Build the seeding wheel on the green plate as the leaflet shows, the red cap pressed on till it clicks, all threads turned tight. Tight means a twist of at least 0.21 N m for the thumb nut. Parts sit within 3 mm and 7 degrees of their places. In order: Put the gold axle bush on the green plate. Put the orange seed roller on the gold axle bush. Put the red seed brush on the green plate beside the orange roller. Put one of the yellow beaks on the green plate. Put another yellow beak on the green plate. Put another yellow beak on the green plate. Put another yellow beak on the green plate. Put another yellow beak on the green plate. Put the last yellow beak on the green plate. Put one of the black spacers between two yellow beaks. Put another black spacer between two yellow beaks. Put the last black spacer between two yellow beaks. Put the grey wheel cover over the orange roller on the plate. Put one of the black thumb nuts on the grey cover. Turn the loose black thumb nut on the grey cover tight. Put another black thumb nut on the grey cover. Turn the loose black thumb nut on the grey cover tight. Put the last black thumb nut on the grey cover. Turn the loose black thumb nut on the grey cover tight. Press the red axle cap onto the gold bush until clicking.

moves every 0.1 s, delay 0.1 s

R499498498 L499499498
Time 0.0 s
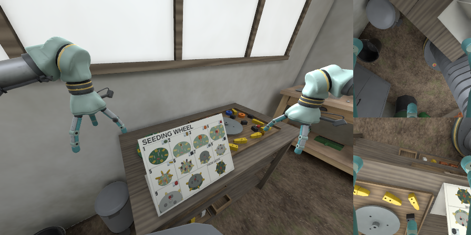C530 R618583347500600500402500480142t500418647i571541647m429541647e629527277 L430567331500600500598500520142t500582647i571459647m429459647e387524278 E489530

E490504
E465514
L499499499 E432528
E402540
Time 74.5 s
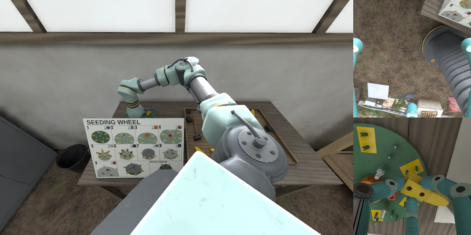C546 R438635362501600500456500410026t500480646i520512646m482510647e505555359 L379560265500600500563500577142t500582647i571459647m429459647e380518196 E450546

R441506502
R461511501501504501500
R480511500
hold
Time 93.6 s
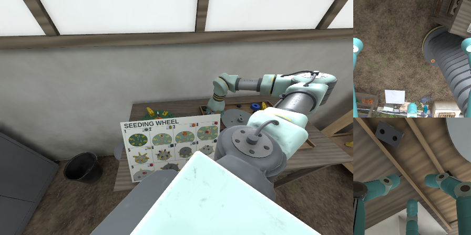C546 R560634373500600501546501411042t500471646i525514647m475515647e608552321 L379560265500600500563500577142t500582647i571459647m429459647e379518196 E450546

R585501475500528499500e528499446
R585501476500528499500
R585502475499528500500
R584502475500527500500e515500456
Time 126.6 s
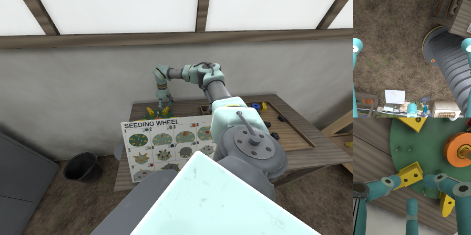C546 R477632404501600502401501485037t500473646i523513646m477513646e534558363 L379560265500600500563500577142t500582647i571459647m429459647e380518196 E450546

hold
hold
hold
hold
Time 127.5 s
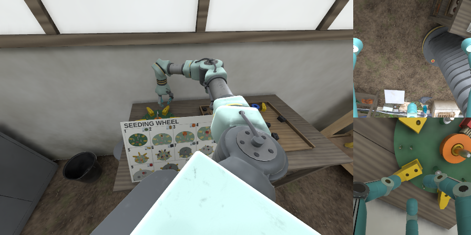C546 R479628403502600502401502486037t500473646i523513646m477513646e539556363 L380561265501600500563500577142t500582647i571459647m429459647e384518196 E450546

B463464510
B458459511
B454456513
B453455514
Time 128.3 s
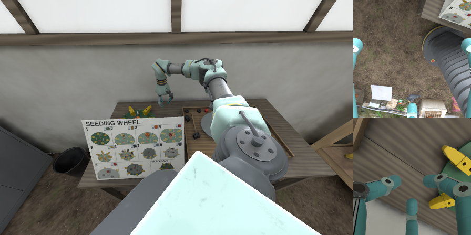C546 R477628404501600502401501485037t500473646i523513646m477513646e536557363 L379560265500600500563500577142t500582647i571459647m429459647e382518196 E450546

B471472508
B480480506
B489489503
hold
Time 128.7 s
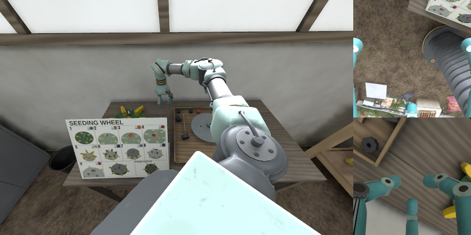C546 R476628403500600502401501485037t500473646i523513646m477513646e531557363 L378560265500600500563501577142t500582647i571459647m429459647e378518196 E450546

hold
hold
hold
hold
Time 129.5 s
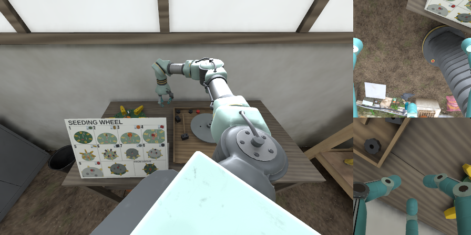C546 R477628404501600502401501486037t500473646i523513646m477513646e534557363 L379560265500600500563500577142t500582647i571459647m429459647e379518196 E450546

hold
hold
hold
R518499497t500496500i503502500m497502500
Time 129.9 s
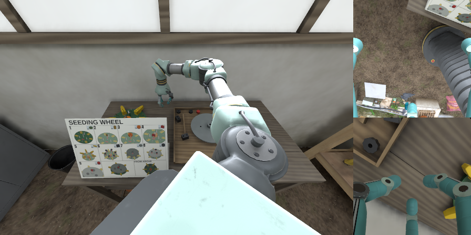C546 R477628404501600502401501486037t500473646i523513646m477513646e535556363 L379560265500600500563500577142t500582647i571459647m429459647e380518196 E450546

R536501497500501500500
R557503496i503502500m497502500
R571504495500502500500
R580504494
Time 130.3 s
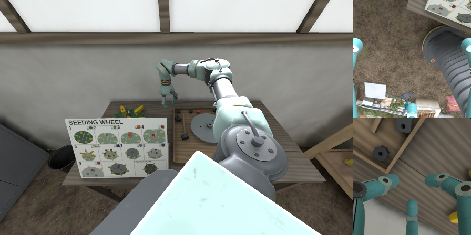C546 R489629403501600502401501486044t500469646i526515646m474515646e548557361 L379560265500600500563500577142t500582647i571459647m429459647e380518196 E450546

R584504494500502500500
R585505494499502500500
R584505494499502500500
R584505494499502500500
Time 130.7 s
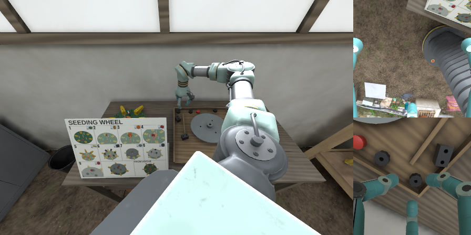C546 R515631402501600501401501488045t500469646i527515646m473515646e569557355 L379560265500600500563500577142t500582647i571459647m429459647e379518196 E450546

R584504495500502500500
R585504494500502500500
R585505494500502500500
R585505494500502500500
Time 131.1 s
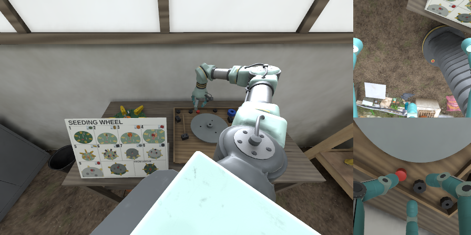C546 R541633401500600501400500490045t500469646i527515646m473515646e585556345 L379560265500600500563500577142t500582647i571459647m429459647e379518196 E450546

R585505494500502500500
R585504495500502500500e528500475 Le500501503
R585504495500502500500
R584505495500502500500
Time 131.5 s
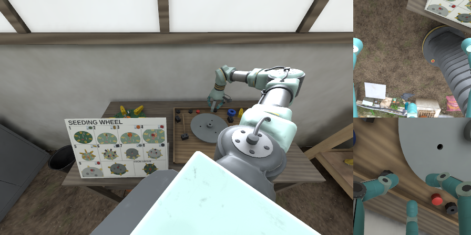C546 R568635401500600501400500493045t500469646i527515646m473515646e595556337 L379560265500600500563500577142t500582647i571459647m429459647e379518196 E450546

R584506494500502500500
R583506494500502500500
R580507494
R571511495500502499500e496509504
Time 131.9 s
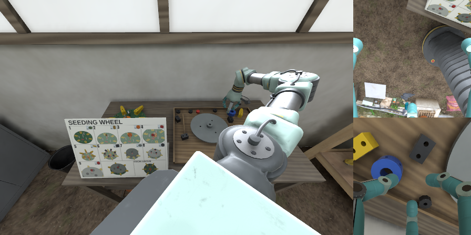C546 R594638400499600500400499495045t500469646i527515646m473515646e599556333 L379560265500600500563500577142t500582647i571459647m429459647e379518196 E450546

R559515496
R538519498
R520520499
R508515499
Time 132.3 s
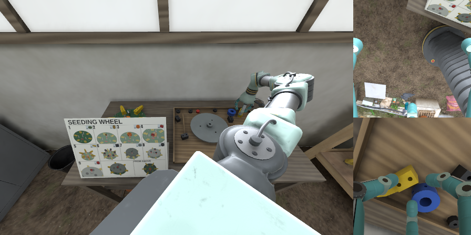C546 R612643399500600500400500496045t500469646i527515646m473515646e596558335 L378559265500600500563500577142t500582647i571459647m429459647e379518196 E450546

hold
hold
hold
hold
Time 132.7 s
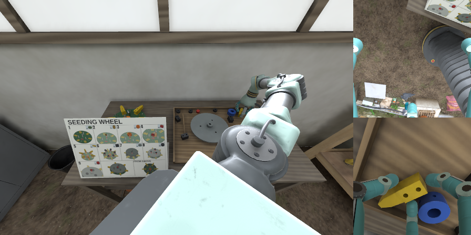C546 R613646399500600500400500496045t500469646i527515646m473515646e595559337 L379559265500600500563500577142t500582647i571459647m429459647e379518196 E450546

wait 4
R499498498
hold
R499498498
hold
hold
Rt500505500i496498500m504498500
hold
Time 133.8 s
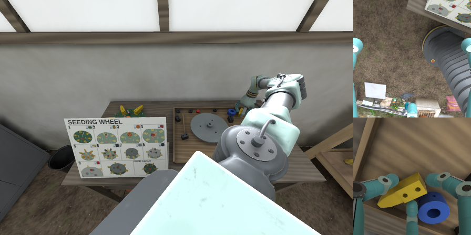C546 R613646399500600500400500496045t500469646i527515646m473515646e595559337 L379559265500600500563500577142t500582647i571459647m429459647e379518196 E450546

Rt500505500i496498500m504498500
Rt500505500i496498500m504498500
Rt500505500i496498500m504498500
Rt500505500i496498500m504498500
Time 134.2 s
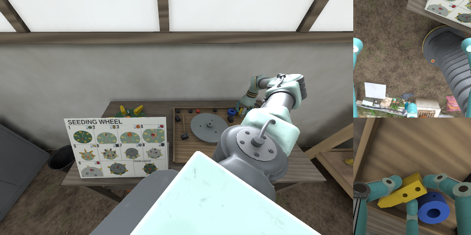C546 R613646399500600500400500496034t500476646i522513646m478513646e595559337 L379559265500600500563500577142t500582647i571459647m429459647e379518196 E450546

Rt500505500i496498500m504497500
Rt500501499i498499499m502499499
Rt500504498i494496497m506496497
Rt500505497i493495496m508495496
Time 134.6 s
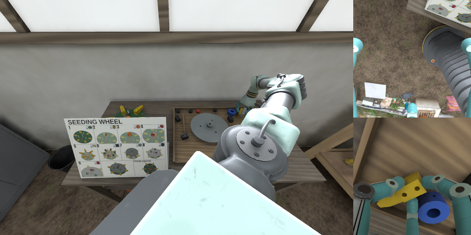C546 R613646399500600500400500496030t500478647i520512647m479512647e595559337 L379559265500600500563500577142t500582647i571459647m429459647e379518196 E450546

Rt500506498
Rt500506498
hold
Rt500506498i493497498
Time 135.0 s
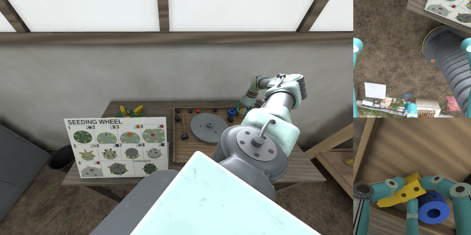C546 R613646399500600500400500496028t500479646i519511646m480512646e595559337 L379559265500600500563500577142t500582647i571459647m429459647e379518196 E450546

Rm507495497
Ri493496498
hold
R498489497500499501500
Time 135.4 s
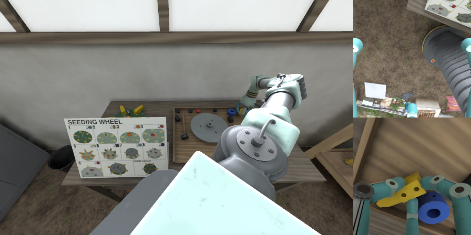C546 R613646399500600500400500496027t500479646i519511646m480512646e595559337 L379559265500600500563500577142t500582647i571459647m429459647e379518196 E450546

R495474497500497501500
R481462494500488500500e518488482 L500499498
R461459491500475500500e521486477
R440465488501462500500
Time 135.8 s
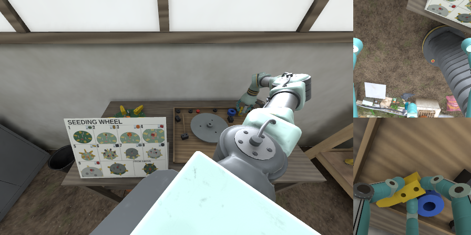C546 R611641398499600499400499493027t500479646i518511646m480512646e598557334 L379559265500600500563500577142t500582647i571459647m429459647e379518196 E450546

R427475486501453500500
R419485484501448500500
R416493484500446500500
R416497483500446500500
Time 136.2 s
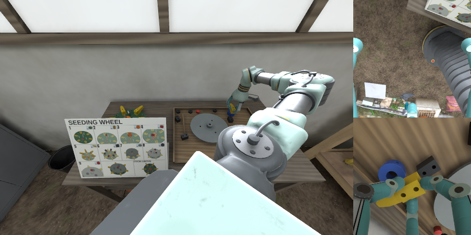C546 R587633394500600500418500443027t500479646i518511646m480512646e603553329 L378560265500600500563500577142t500582647i571459647m429459647e379518197 E450546

R416499483500446500500e487502517
R415499482500446501500
R415499482499446501500
R415499482499446501500
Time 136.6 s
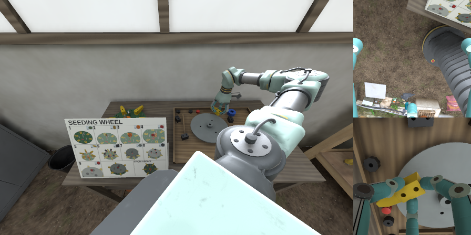C546 R561633389500600500464500407027t500479646i518511646m480512646e598553334 L379560265500600500563500577142t500582647i571459647m429459647e379518196 E450546

R416500483500446500500
R416500483500447500500
R416500483500447501500
R416500482500447501500t500507497i495496497m507494497
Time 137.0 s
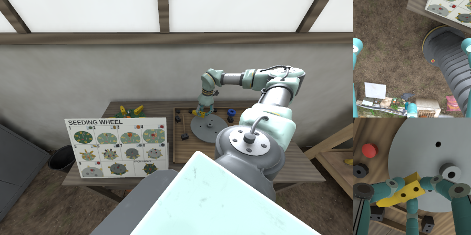C546 R534633384501600500523500403027t500479646i518511646m480512646e587556344 L379560265500600500563500577142t500582647i571459647m429459647e379518196 E450546

R416500482500446501500
R416499482500446501500e438510535
R416499483500446501500
R416499483500446500500
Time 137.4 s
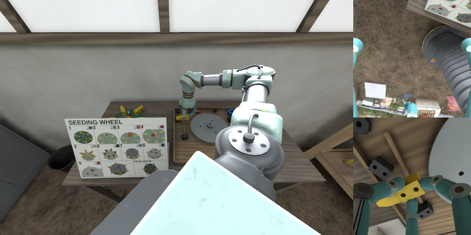C546 R507634378500600500573500432027t500479646i518511646m480511646e569559355 L379560265500600500563500577142t500582647i571459647m429459647e379518196 E450546

R416499483500446500500
R416499483500446500500
R416499483501446501500
R417499483501446501500
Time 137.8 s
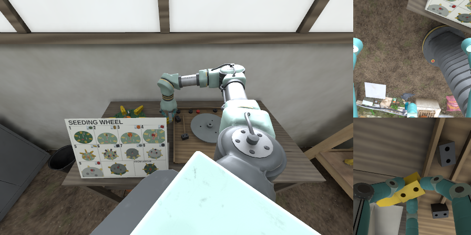C546 R481634373500600499599500485027t500479646i518511646m480511646e546561362 L379560265500600500563500577142t500582647i571459647m429459647e380518196 E450546

R417500482500446501500
R416499483500446501500
R416500482500446500500
R419500483501448501500
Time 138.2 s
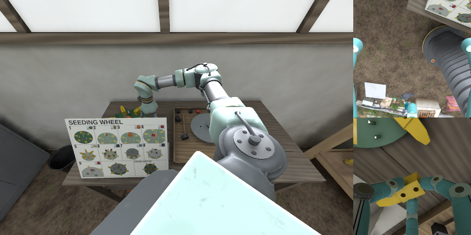C546 R454635368500600499590500543027t500479646i518511646m480511646e520560362 L379560265500600500563500577142t500582647i571459647m429459647e380518196 E450546

R423501484501451501500
R437505487500459501500
R456511490498471501500
R475512494498483501500
